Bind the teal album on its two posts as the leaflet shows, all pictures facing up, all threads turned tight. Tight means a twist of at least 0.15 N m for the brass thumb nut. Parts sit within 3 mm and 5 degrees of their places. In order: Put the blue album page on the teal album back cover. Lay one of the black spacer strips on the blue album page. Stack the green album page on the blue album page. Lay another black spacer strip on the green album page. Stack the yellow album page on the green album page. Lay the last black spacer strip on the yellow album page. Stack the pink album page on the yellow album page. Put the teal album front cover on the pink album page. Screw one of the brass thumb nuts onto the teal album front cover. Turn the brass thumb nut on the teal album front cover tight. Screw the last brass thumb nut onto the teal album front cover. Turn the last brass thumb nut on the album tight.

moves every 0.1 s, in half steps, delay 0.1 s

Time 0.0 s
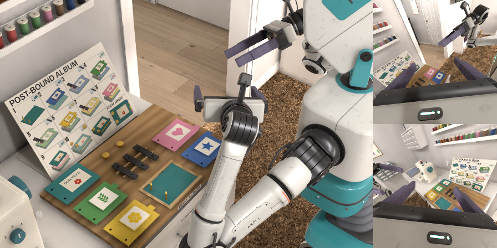C541 R527706554412536468484542589128e603746612 L520698508494537593600506504128e506741420

hold
B500500503
B501500510
B503500520
B504500530
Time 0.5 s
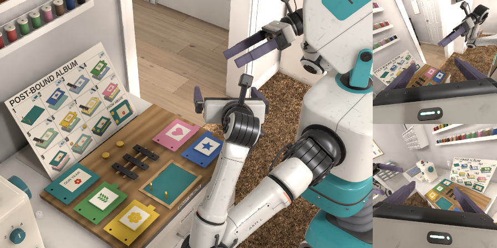C541 R525706553413536466483542589128e602746612 L520698506492537593600506506128e507741419

B505500540
R500500498 L500500498 B506500549
B507501556
R498500498 B507501563
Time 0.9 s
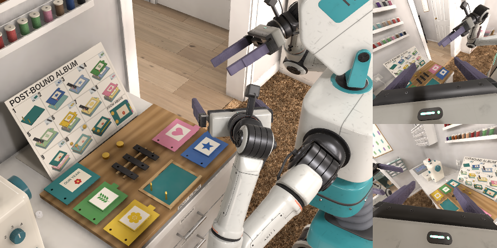C541 R517707542418536455471542586128e587746611 L518698495480537591598506519128e515741408

B508500568
L500500498 B509500573
B510501577
B510501579
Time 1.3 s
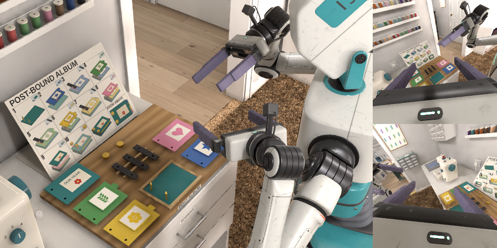C541 R508706522430536439454542578128e562746605 L518698477461537584592506540128e533741392

L500500498 B509501579
B509501579
B509501577
B509500574
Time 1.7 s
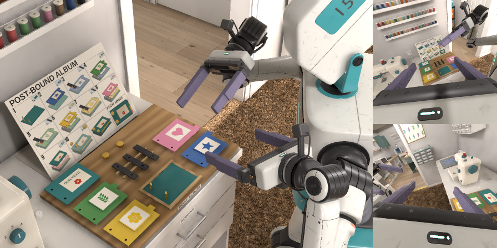C541 R502706498447536423436542564128e535746592 L523698457442537573579506561128e558741378

B509500570
B508500564
B507501557
B506501550
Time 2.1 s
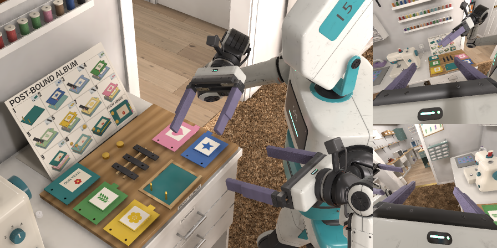C541 R501707477463536414424542550128e514746575 L531698441428537559565506576128e582741371

B505500541
R500500502 L498500502 B504500532
B502500522
B501500512
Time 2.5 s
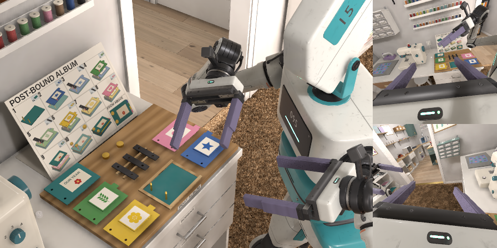C541 R503706466474536410419542541128e503746562 L536698433422537550556506583128e598741369

R500500502 L500500502
hold
hold
hold
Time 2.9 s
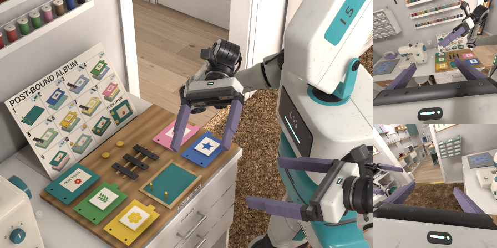C541 R503707465475536410419542540128e502746561 L537698433421537549555506583128e600741369

R490510515502500500500
R478524532504502502500
R466538552506502503500
R458550568506502505500
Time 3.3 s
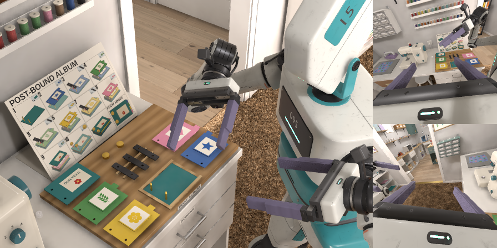C541 R500710469474537411418541541128e503748565 L537698433421537549555506583128e600741369

R457558580507502505500
R458560584509502505500
R464560584509502505500e559540581
R472562585509504505500e568538578
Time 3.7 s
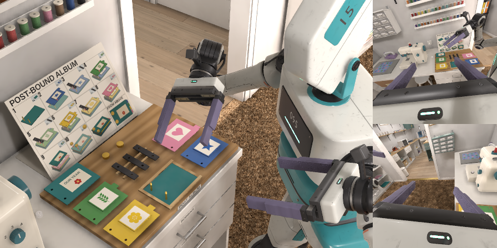C541 R491722487471541413417535544128e512757583 L537698433421537549555506583128e600741369

R478564588509504505500e575532579
R484564591509502505500e584528574
R492564590509502505500e591526565
R498562590509504505484e596524555
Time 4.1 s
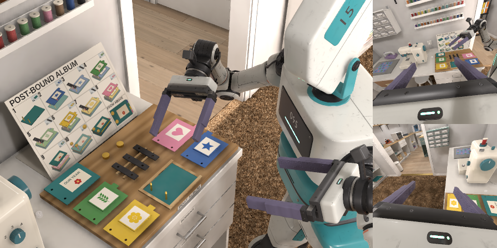C541 R487736507468545417417529548128e529765600 L537698433421537549555506583128e600741369

R504564591509504505500e600522540
R510564590511504505500e602526526
R518562591511504505500e603526512
R524562589511504505500e605526500
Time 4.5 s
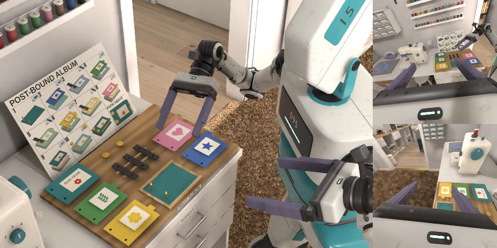C541 R489750527463549421417521552112e552771609 L537698433421537549555506583128e600741369

R528560588512504503500e604524490
R534560586512504503500e601520481
R540560587511502505500
R545558584509502505500
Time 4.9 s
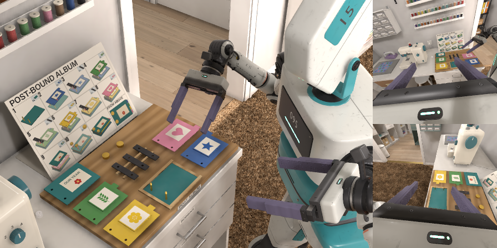C541 R496763546459554426418513555112e575776607 L537698433421537549555506583128e600741369

R549556582510504503500
R551554580510504503500
R555554579510502503500
R558552577510502503500
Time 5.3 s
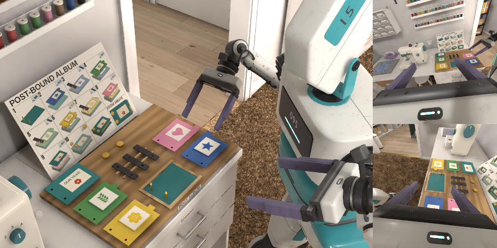C541 R507774564455557431419506558112e596778599 L537698433421537549555506583128e600741369

R555544567508504503500
R546536552506502501500
R532526536504502500500
R518516520e521488494
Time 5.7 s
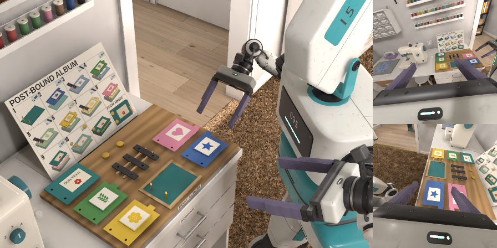C541 R518783577452559435419500559112e610775592 L537698433421537549555506583128e600741369

R509508509e514490504
Re504496504
hold
hold
hold
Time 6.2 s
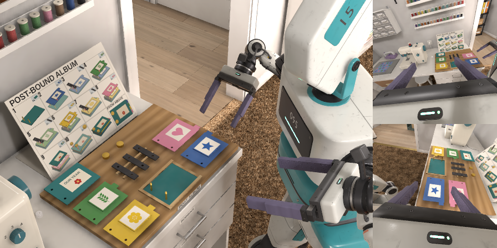C541 R520784579452560435420500560112e613774591 L537698433421537549555506583128e600741369

R491514491
R484532482
R475550473
R468564466
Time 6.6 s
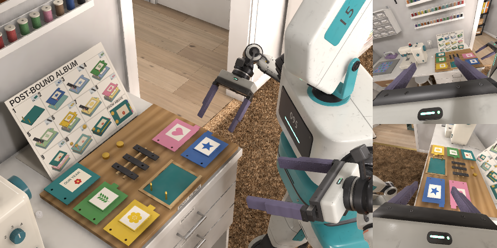C541 R517789577452559435420500560112e613775589 L537698433421537549555506583128e600741369

R468566464
R471560469
R480548480
R491538491
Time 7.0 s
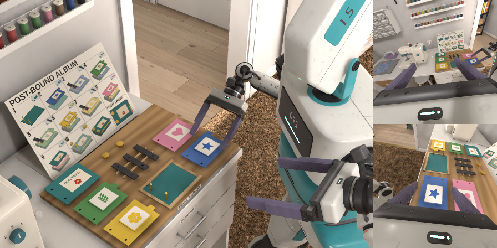C541 R510803569452559435420500559112e610779584 L537698433421537549555506583128e600741369

R496524498
R500512500
R500504500
hold
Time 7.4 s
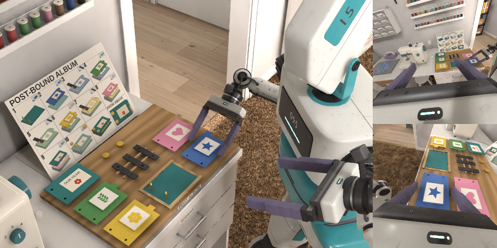C541 R510807569452559435420500560112e609780582 L537698433421537549555506583128e600741369

R500500500
R500500500500500500478
hold
hold
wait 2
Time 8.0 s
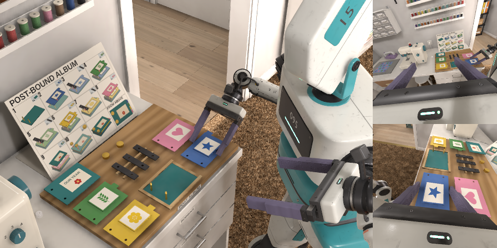C541 R510807569452559435420500560099e609780582 L537698433421537549555506583128e600741369

hold
R500480500
R498460496e493500505
R483452476
R465456452
